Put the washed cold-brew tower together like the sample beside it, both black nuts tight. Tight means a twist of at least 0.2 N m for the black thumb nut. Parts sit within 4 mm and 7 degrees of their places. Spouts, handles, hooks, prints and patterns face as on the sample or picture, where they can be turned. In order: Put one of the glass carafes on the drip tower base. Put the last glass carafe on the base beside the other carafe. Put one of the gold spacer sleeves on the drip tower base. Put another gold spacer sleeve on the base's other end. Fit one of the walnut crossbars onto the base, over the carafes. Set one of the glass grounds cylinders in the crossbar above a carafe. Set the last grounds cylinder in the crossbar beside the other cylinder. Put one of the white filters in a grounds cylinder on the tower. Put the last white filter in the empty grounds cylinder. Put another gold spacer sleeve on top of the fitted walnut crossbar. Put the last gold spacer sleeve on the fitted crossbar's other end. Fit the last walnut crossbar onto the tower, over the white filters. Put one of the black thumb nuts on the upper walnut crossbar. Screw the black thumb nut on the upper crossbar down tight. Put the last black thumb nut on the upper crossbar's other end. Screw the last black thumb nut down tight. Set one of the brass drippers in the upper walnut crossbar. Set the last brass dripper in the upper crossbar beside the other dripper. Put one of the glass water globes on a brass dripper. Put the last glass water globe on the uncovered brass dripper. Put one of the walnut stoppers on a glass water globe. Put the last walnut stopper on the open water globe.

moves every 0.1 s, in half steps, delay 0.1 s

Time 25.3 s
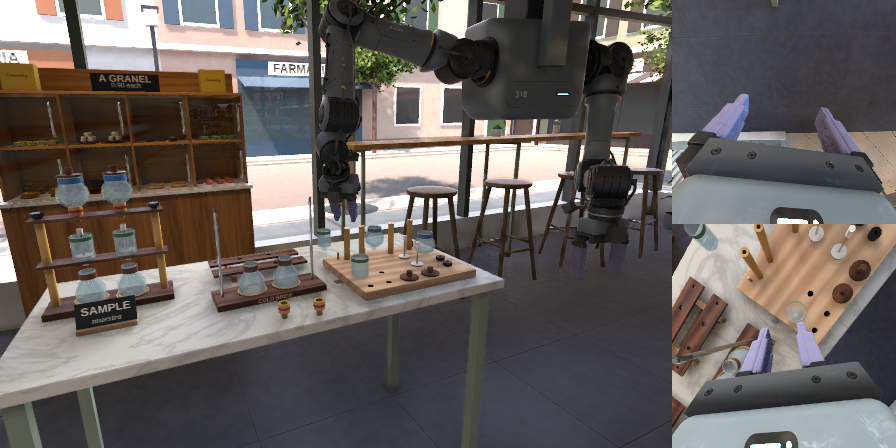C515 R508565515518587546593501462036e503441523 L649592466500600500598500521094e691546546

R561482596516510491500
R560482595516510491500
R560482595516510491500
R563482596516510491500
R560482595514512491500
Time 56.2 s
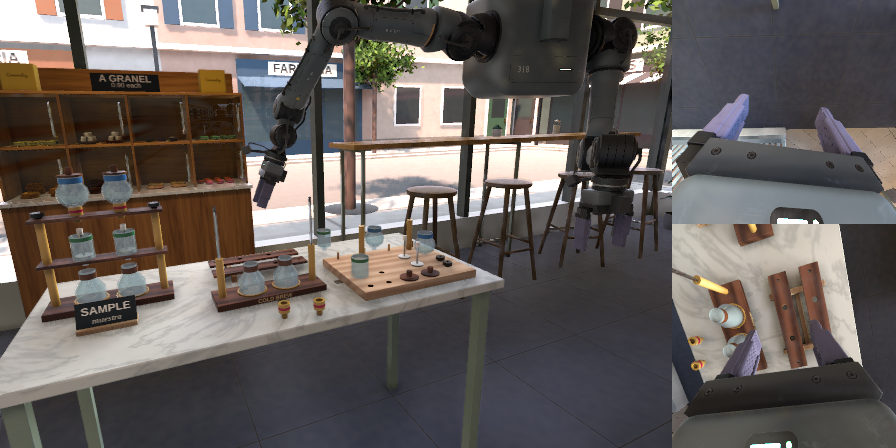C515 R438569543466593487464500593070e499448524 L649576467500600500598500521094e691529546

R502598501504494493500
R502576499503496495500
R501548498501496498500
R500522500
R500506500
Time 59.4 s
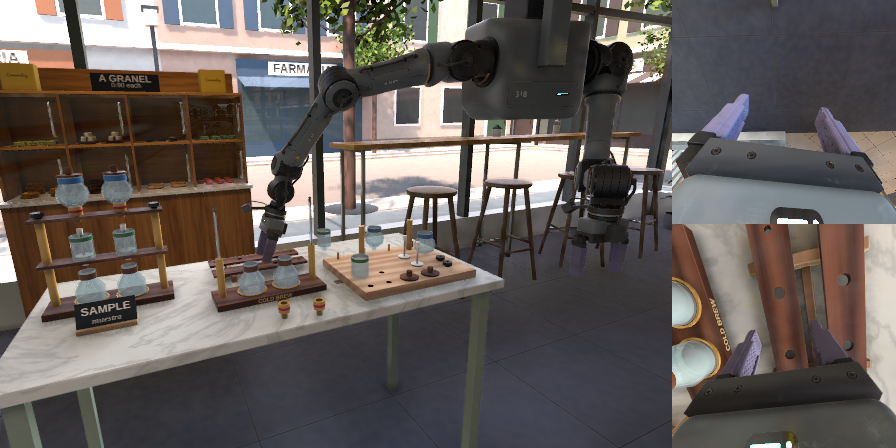C515 R439606544471595487459500591070e500482528 L649592466500600500598500521094e691546546

Re503512489
R499500502
Re503508491
hold
hold
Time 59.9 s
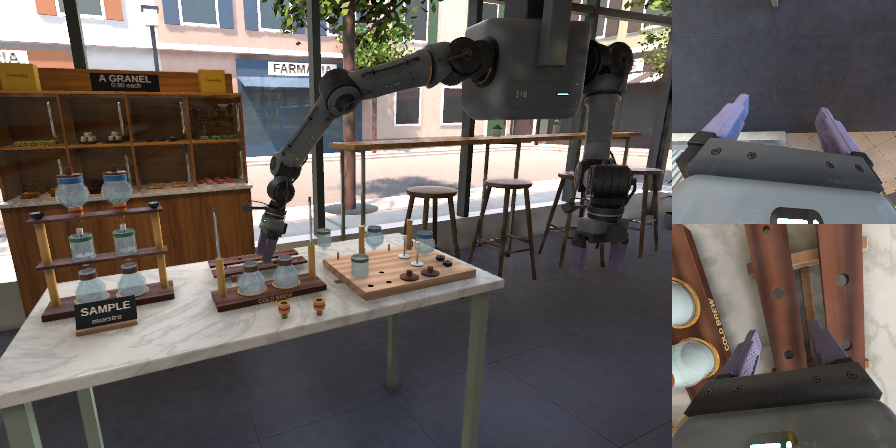C515 R439606543471595487459500591070e501484525 L649592466500600500598500521094e691546546

hold
hold
R499518498
R499536498
R502540499e507540517
R500532500500498500473e506530519
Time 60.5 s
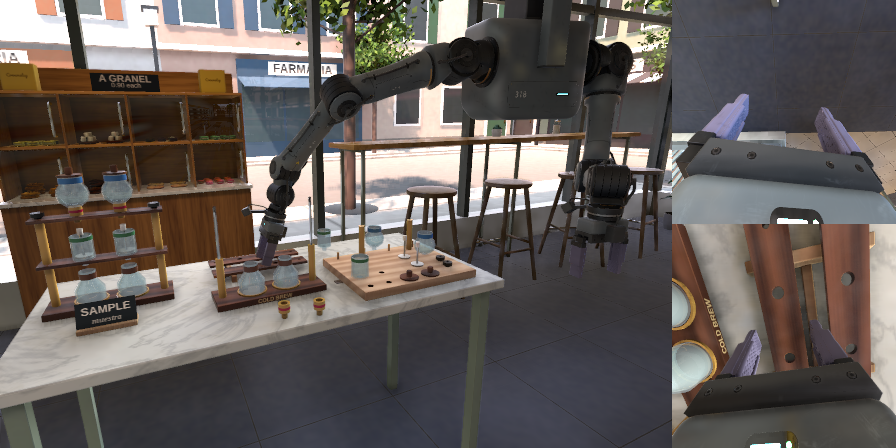C515 R439611543472595487459500591070e503490527 L649592466500600500598500521094e691546546

R497518503e504518513
R500508500e502506506
R499502498
hold
hold
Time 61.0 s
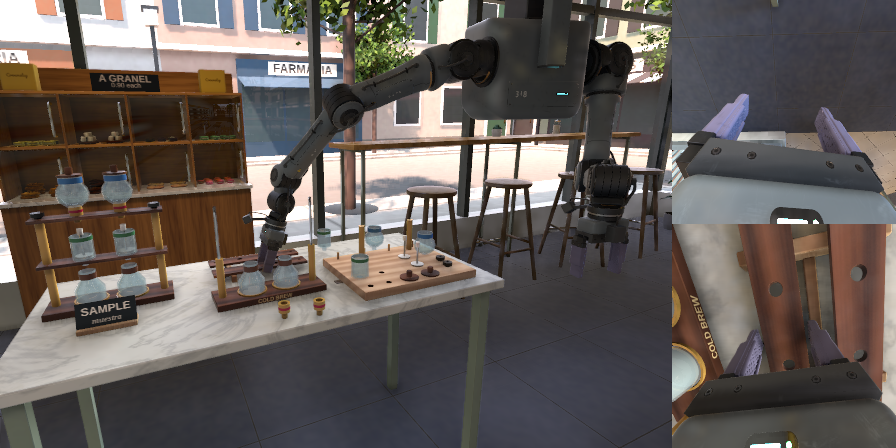C515 R439615543472595487458500591054e503493529 L649592466500600500598500521094e691546546

hold
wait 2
R500496500 L500496500
R500486500e500486500 L500486500e500488500
R500472500e501472502 L500474500e500472500
R498460501e500460500 L499462498e500460500
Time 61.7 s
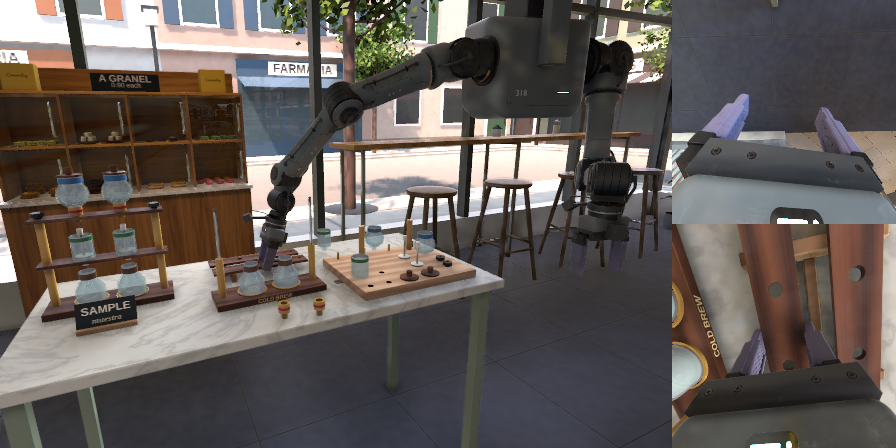C515 R439612543472595487458500591053e503491529 L649589467500600500598500521094e691545546

R500450500e498450499 L500452500e499458498
R500448500e497446497 L500448500e499458498
R500454500e498454499 L500454500e500460500
R500462500e500460500 L500460500e500460500
R500462500e500462500 L500462500e500460500
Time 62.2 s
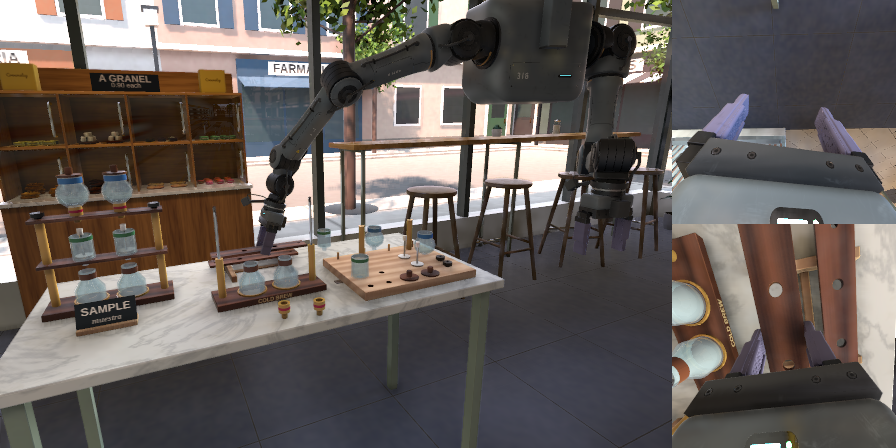C515 R439599543472595487459500591053e503476528 L649576466500600500598500521094e691531546

R500462500e500462500 L500462500e500460500
R500460500e500460500 L498460501e500460500
R500460500e500460500 L500460500e500460500
R500460500e500460500 L500460500e500460500
R500462500e500462500 L500462500e500460500
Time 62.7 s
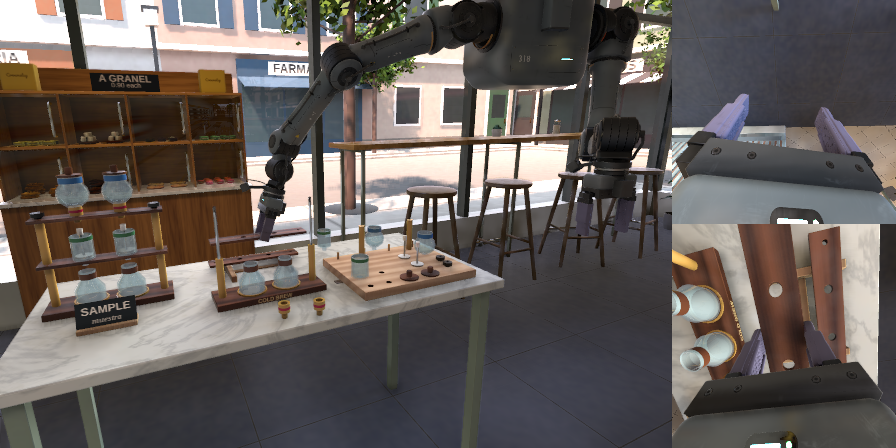C515 R439587543472595487458500591053e503465528 L649565466500600500598500521094e691520546

R500466500e502468501 L500468500e500460500
R500476500e505478503 L500478500e501464502
hold
hold
hold
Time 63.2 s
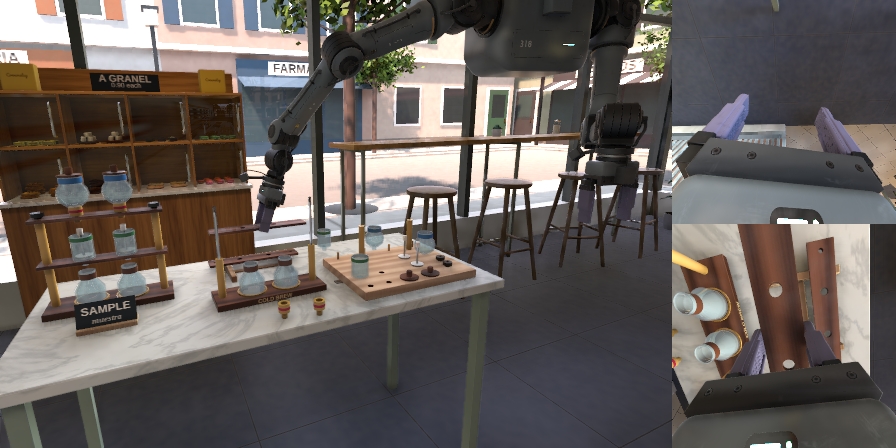C515 R439583543472595487458500591053e503461529 L649560467500600500598500521094e691514546

hold
hold
R500472500
R499442496e479426494
R497414484
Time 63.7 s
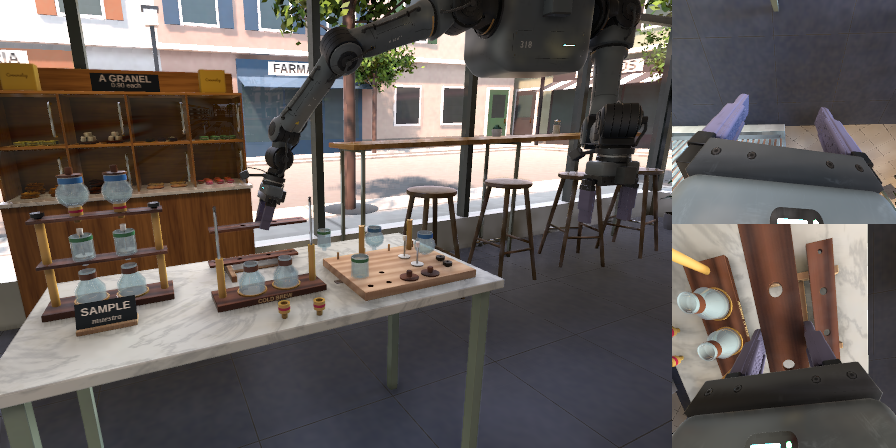C515 R439576543471595487459500591053e501453528 L649560466500600500598500521094e691514546

R502402472
R507404454
R513414440
R523428424501498498500
R529446412
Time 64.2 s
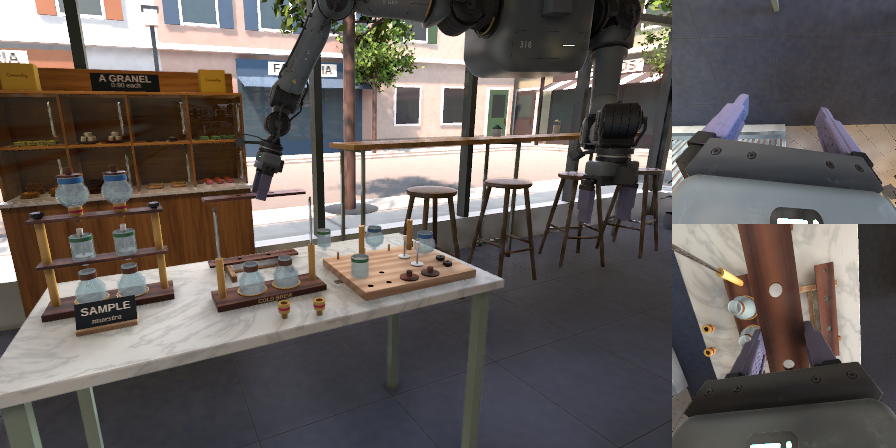C515 R441552529472595487458500591053e499421528 L649560466500600500598500521094e691514546

R538462405500498500500
R542474406
R538492419
R529508437
R518526463
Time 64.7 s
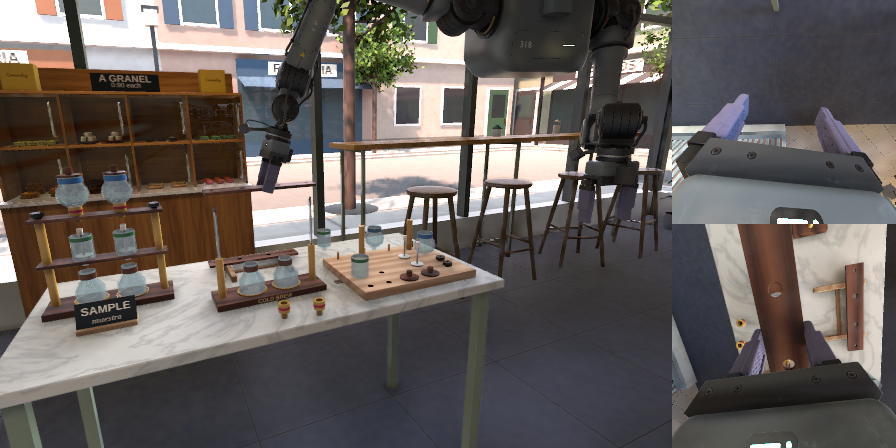C515 R451547506472595487457500590053e501412527 L649560466500600500598500521094e691514546

R510534484500498500500
R503522495
hold
R498500501
hold
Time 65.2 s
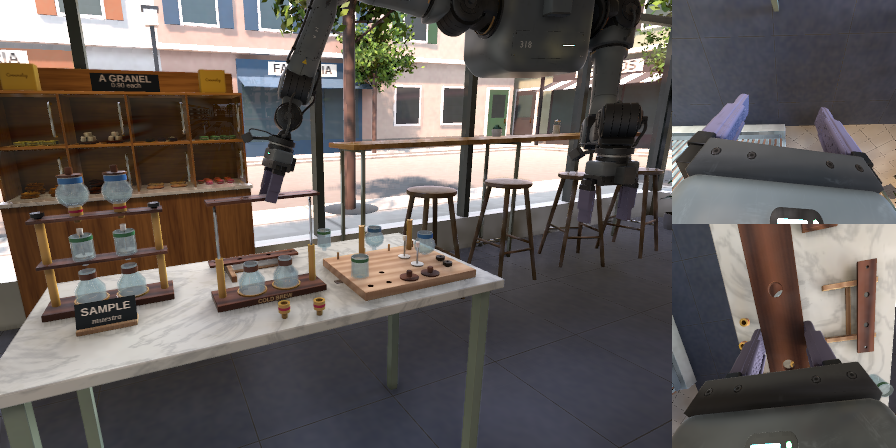C515 R452552504472595487456500590053e500416526 L649560466500600500598500521094e691514546

hold
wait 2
R500500500
R500502500498500501500
R500506500
R500510500
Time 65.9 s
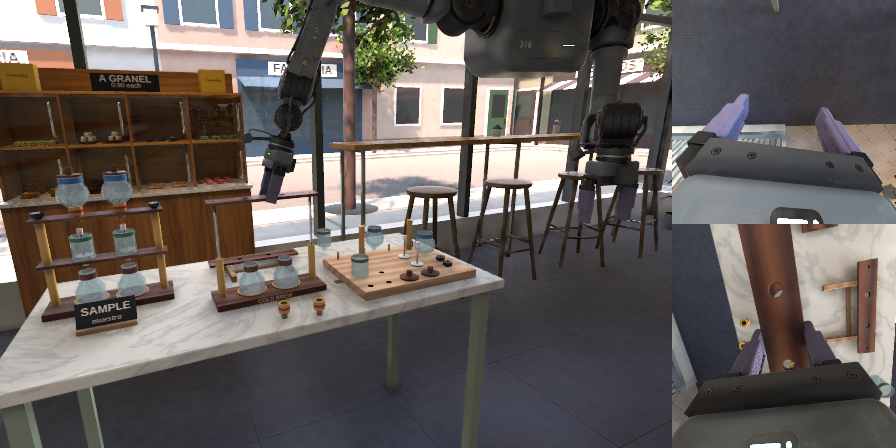C515 R452553504472595486456500590053e500417526 L649560466500600500598500521094e691514546

R500512500
R500510500
R500510500
R500510500
R501510502
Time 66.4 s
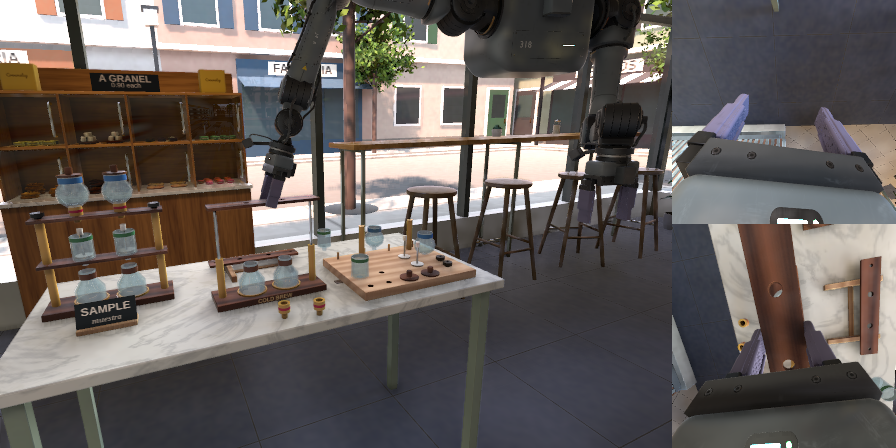C515 R452556504472595486456500590053e500420526 L649560466500600500598500521094e691514546

R500510500
R500512500
R500512500
R500510500
R500510500
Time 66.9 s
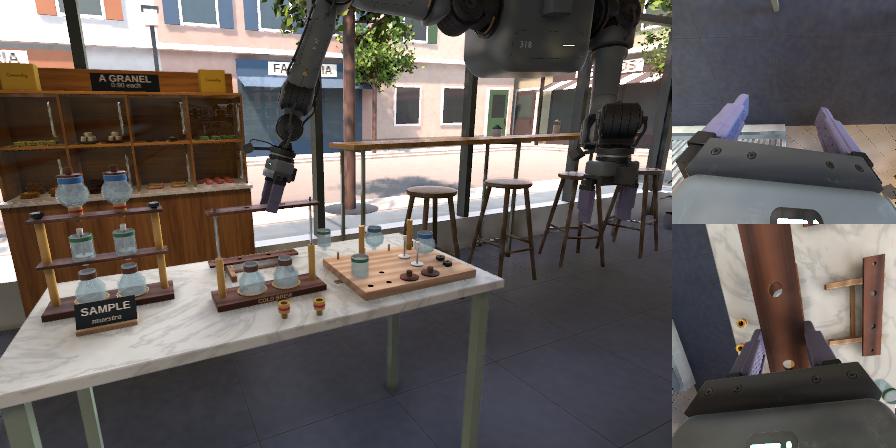C515 R452559504472595486456500590053e499423525 L649560466500600500598500521094e691514546

hold
R500502500
hold
hold
R500526500
R500554500
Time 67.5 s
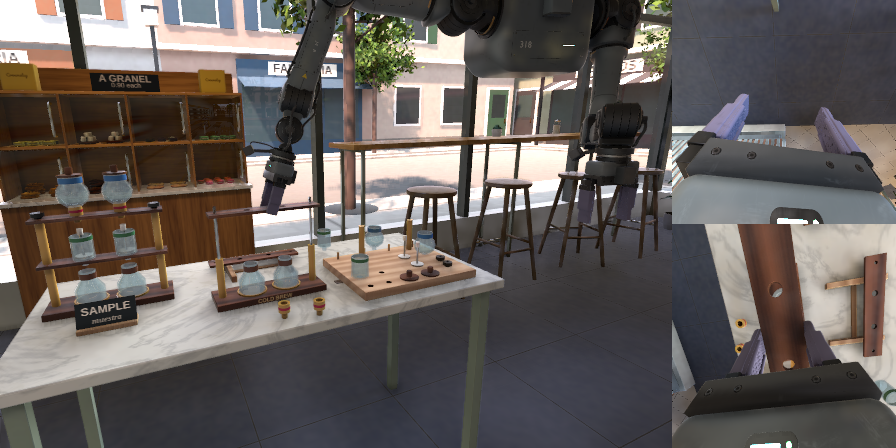C515 R452561504472595486456500590053e499424525 L649560466500600500598500521094e691514546

R502574501
R500582500
R500582500
R500574500
R501552502
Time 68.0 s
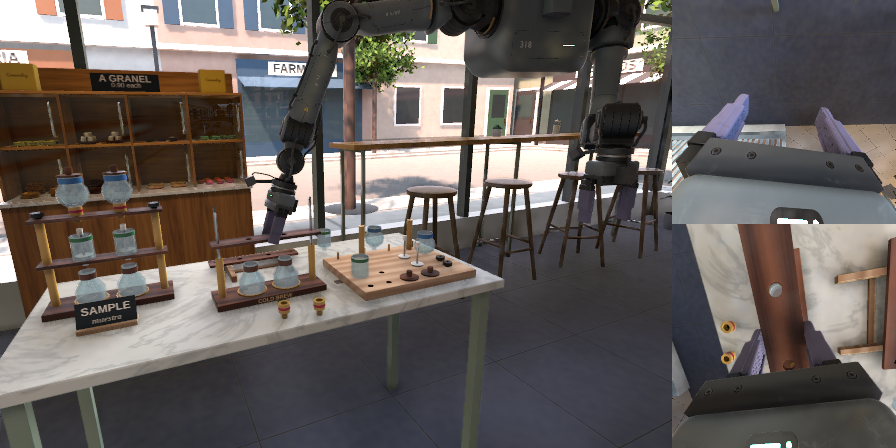C515 R452584504472595486456500590053e501448522 L649560466500600500598500521094e691514546

R500530500
R500514500
hold
hold
R500500500500500500512
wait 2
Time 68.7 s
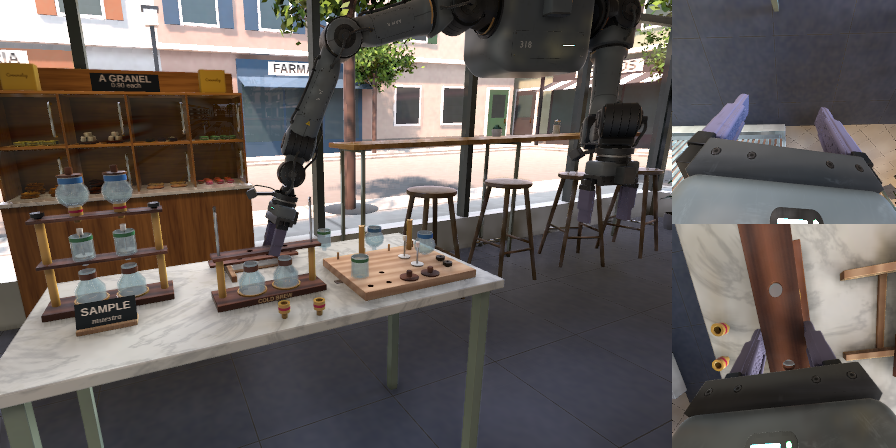C515 R452588504472595486456500590053e502452522 L649560466500600500598500521094e691514546

hold
hold
hold
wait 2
R500474500
R498450501500500500503
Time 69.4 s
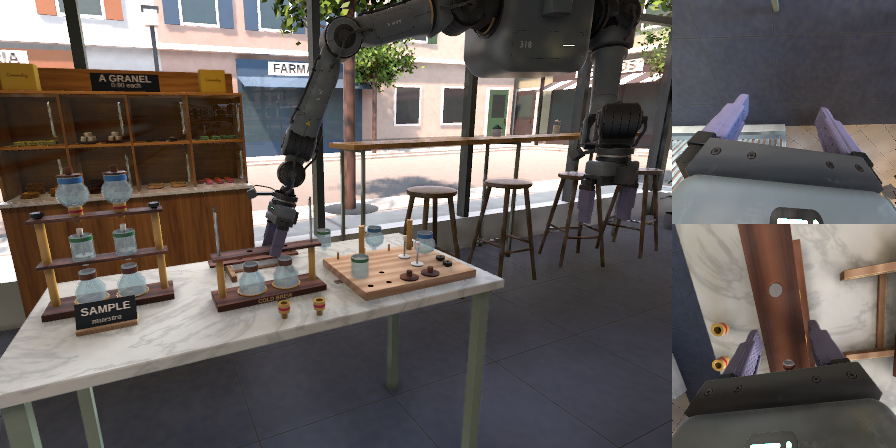C515 R453588504472595486456500590065e501450522 L649560466500600500598500521094e691514546

R493444504
R492456515
R481472546501500502500
R465488576499500502500
R467500598499500502500
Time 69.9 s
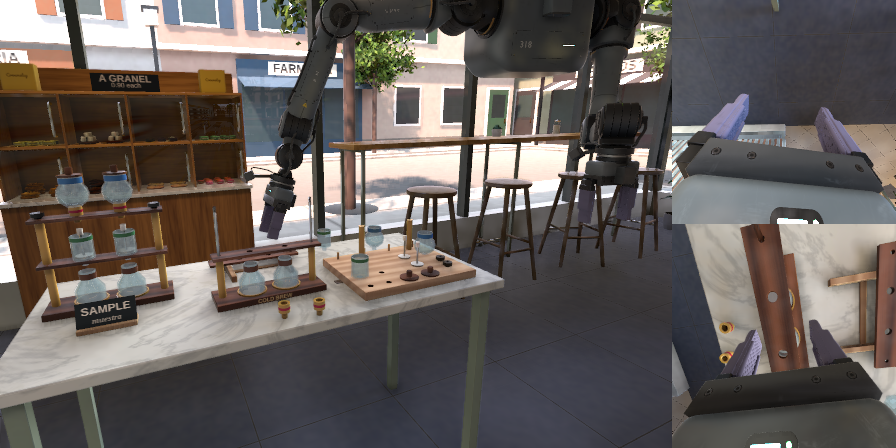C515 R449576511471595486457500590068e499441524 L649560466500600500598500521094e691514546

R482506604499500502500
R503510606497500503500
R524512606497500503500
R537512602499500504500
R545512599
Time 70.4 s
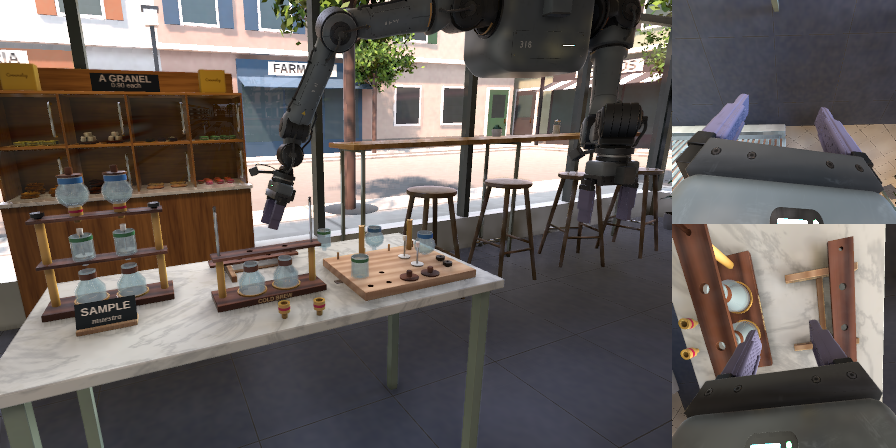C515 R449578540468593484456500590068e500447528 L649560466500600500598500521094e691514546

R550512596499500502500
R554512594497500503500
R558514593499500502500
R560514593499500502500
R559512591499500502500
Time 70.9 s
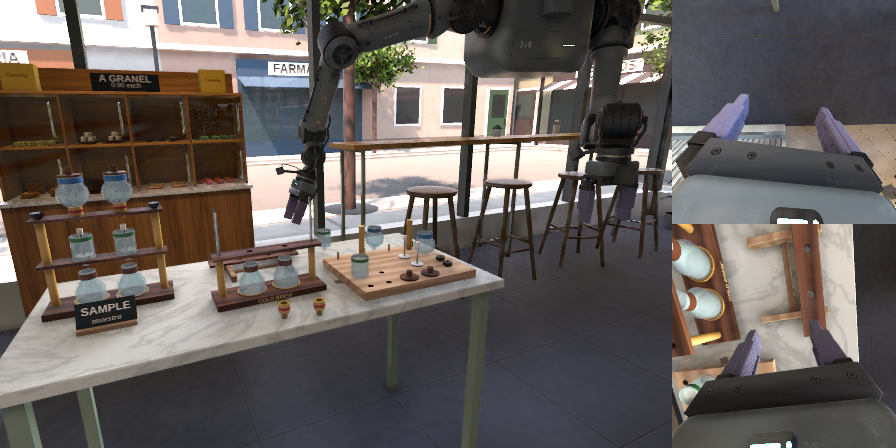C515 R464581566466592483457500590068e501457536 L649560466500600500598500521094e691514546

R557512591499500504500
R557512591e522556545
R557514591499500502500
R551522577497500503500
R540528563
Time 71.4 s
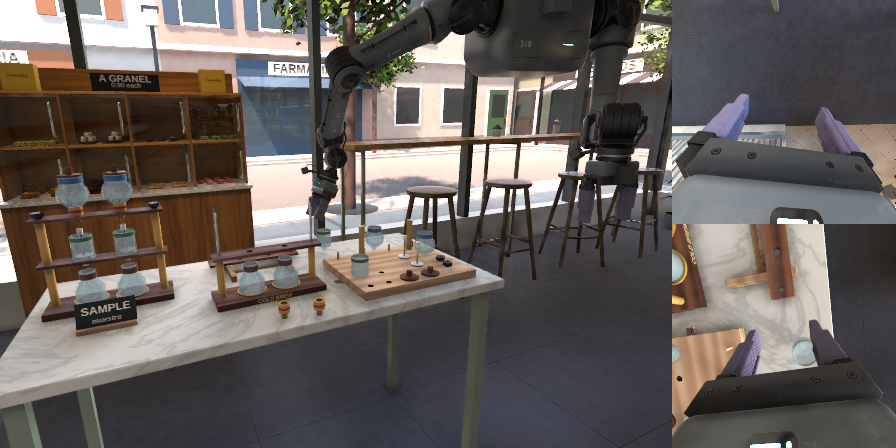C515 R480585591463591482457500590068e507471549 L649560466500600500598500521094e691513546

R524534537
R509536514
R501524504
R500508500
hold
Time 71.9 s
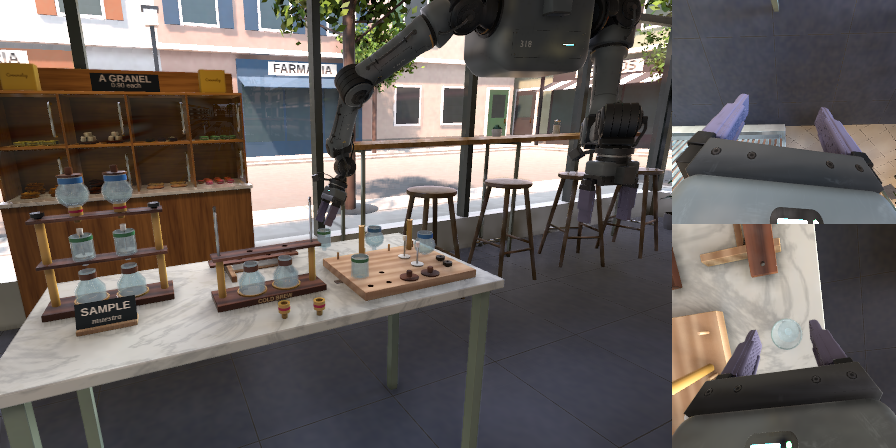C515 R485593598462591481457500590068e512477555 L649560466500600500598500521094e691513546

hold
hold
R498524501
R498546501
R500550500
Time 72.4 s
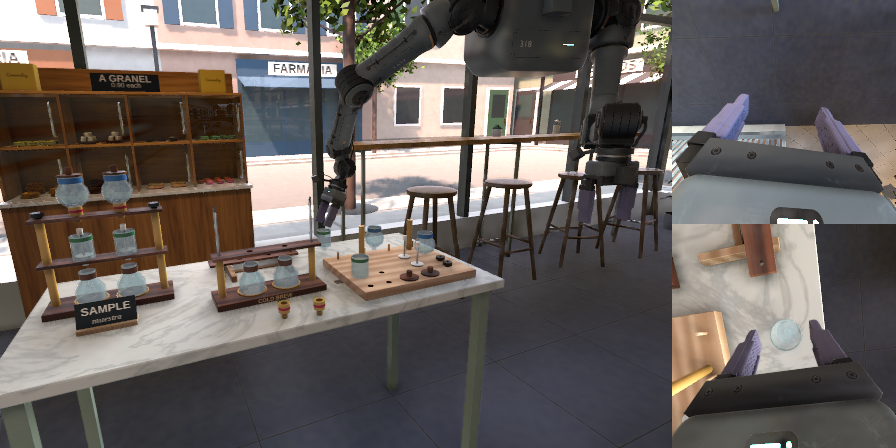C515 R484596597462591481457500590068e514480557 L649560466500600500598500521094e691513546

R500542500501500502475
R498526501
R500510500
hold
hold
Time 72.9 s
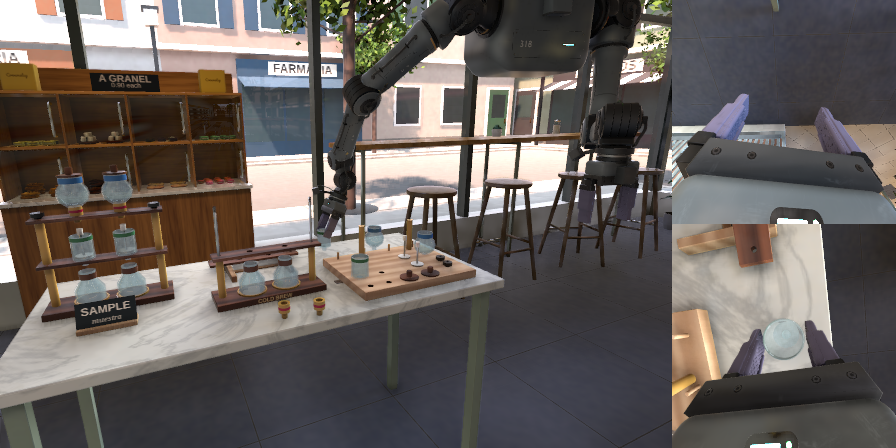C515 R484604598462591482456500590049e518484560 L649560466500600500598500521094e691513546

hold
hold
R500500500499500498494
hold
R500500500500500500500
hold
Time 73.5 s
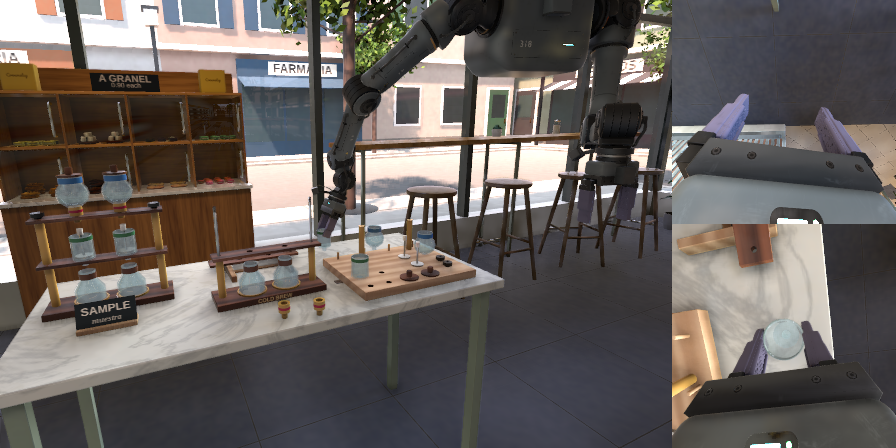C515 R484604598462591482457500590048e518484560 L649560466500600500598500521094e691513546

R500498500
R499480498
R494462495
R474460483
R457466467
R441470449
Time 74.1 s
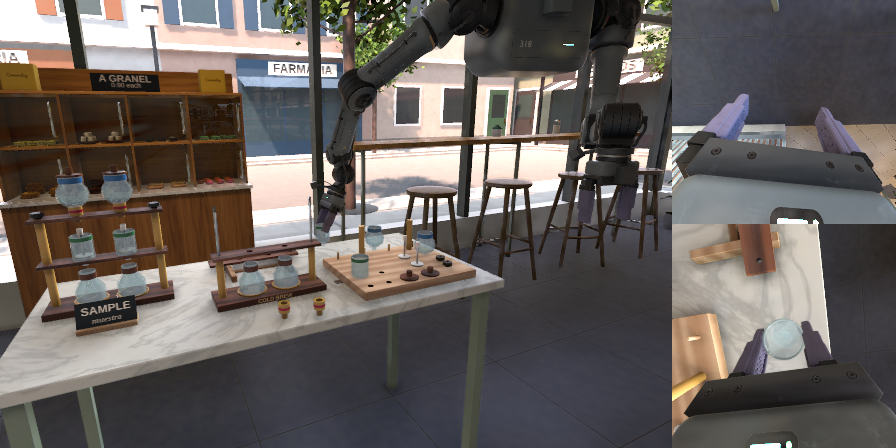C515 R480597595462591482457500590048e512477555 L649560466500600500598500521094e691513546

R429470438e473466452
R426468430
R433468424
R440468420
R445470416
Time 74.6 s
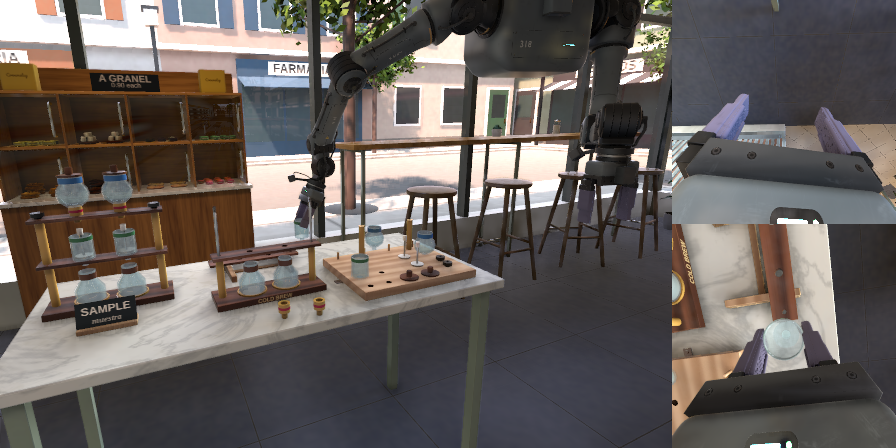C515 R462588577462591482456500590048e504466542 L649560466500600500598500521094e691513546

R450468413
R456468411
R463468407
R471468404
R475468403
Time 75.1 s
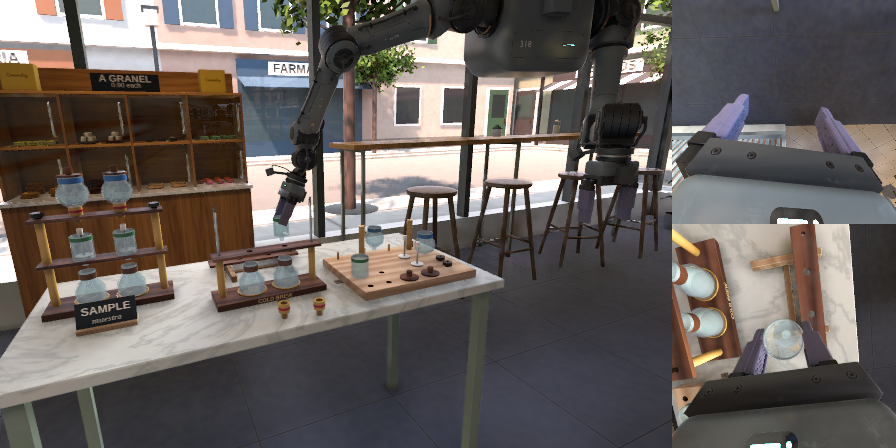C515 R450580555462591482457500590048e501454533 L649560466500600500598500521094e691513546

R478468402
R481468403
R483468403
R482468401
R482470401
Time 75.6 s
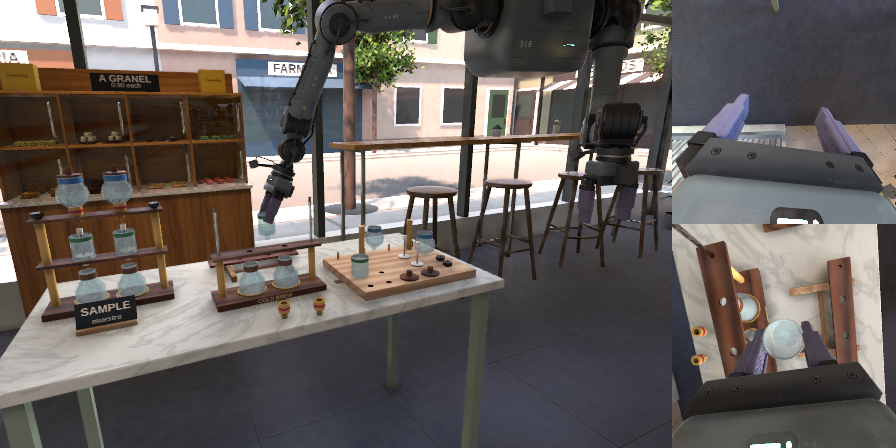C515 R444570525462591482457500590048e499437525 L649560466500600500598500521094e691513546

R482470401
R481470405
R485484423
R491502442
R496520466
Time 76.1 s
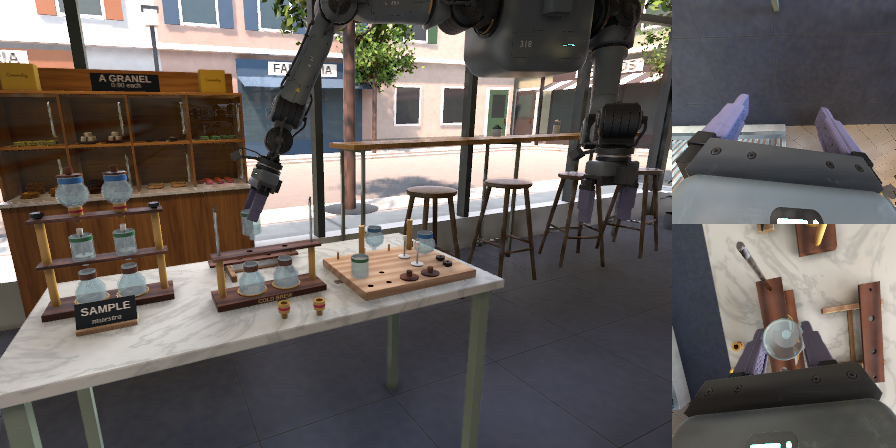C515 R439564501462591482457500590048e499434523 L649560466500600500598500521094e691513546

R498530486
R499522496
hold
hold
hold
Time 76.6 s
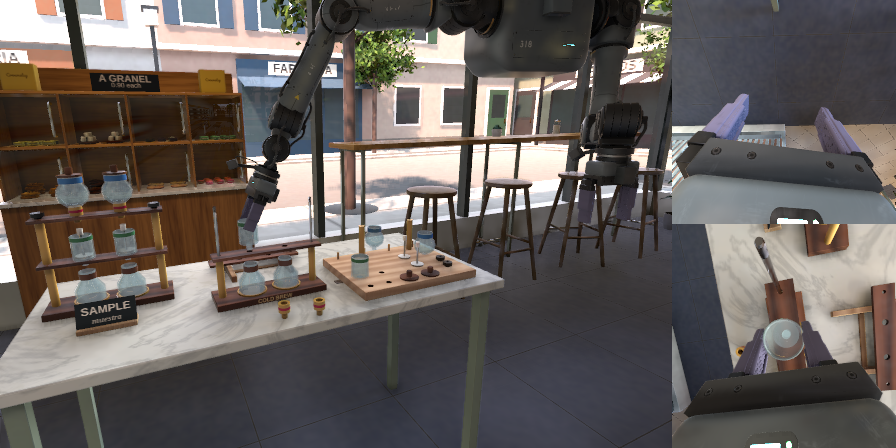C515 R438569497462591482457500590048e500439523 L649560466500600500598500521094e691513546

hold
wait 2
R501502502
R502508501
R502516499
R500520500
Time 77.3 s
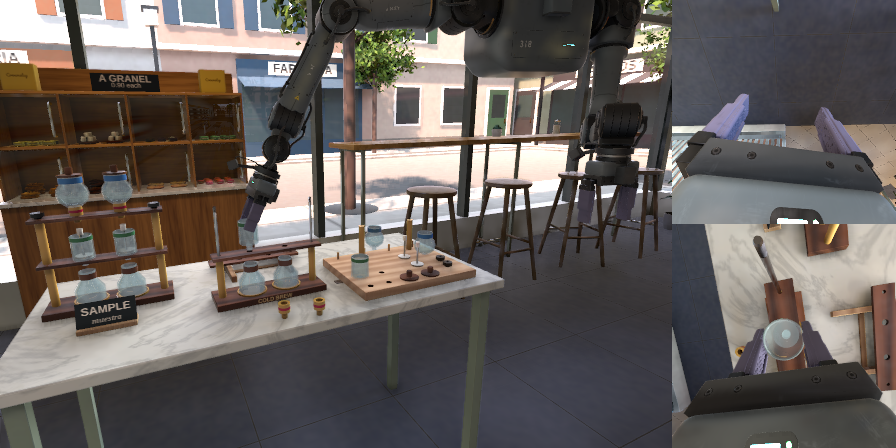C515 R439570498462591482457500590048e500441523 L649560466500600500598500521094e691513546

R500522500
R500522500
hold
R500502500
hold
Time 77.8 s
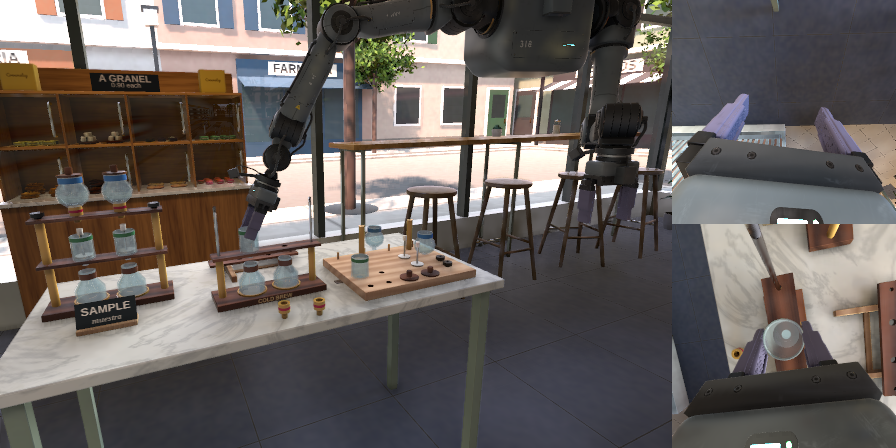C515 R439575498462591482457500590048e500445523 L649560466500600500598500521094e691513546

hold
R500502500500500500515
hold
hold
hold
hold
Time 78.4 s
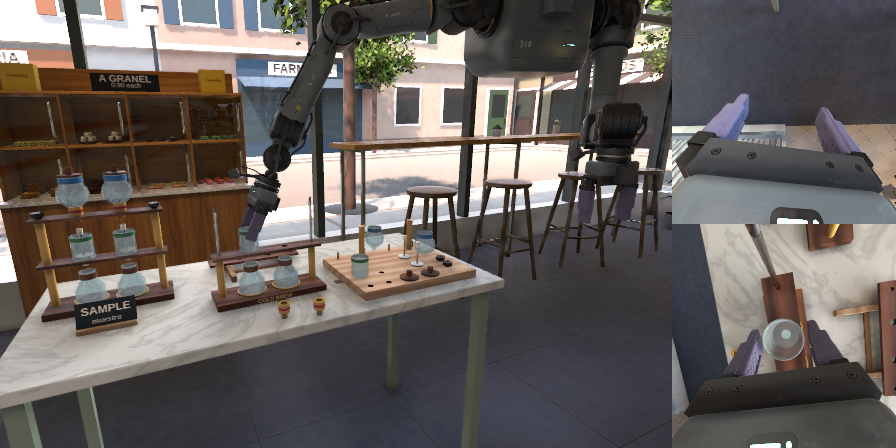C515 R439575498462591482457500590063e500446523 L649560466500600500598500521094e691513546

R500498500
hold
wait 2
R500476500
R500448500500500500504
R500426500
